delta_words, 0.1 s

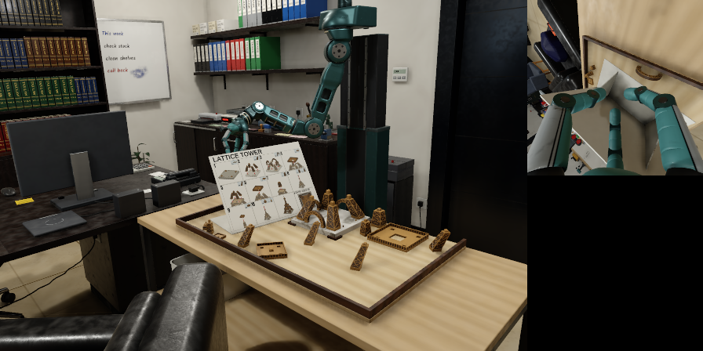R -142 353 1676, -20 83 -52, 84 42 34, 32, tips 0 -25 153, 21 12 152, -21 12 153. Base. Camera 594, -1 26 96, 100 4 0

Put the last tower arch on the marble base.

R right 1 down 4 near 1 tipaway 2 ccw 1 open 1t500500500i499499501m500500500
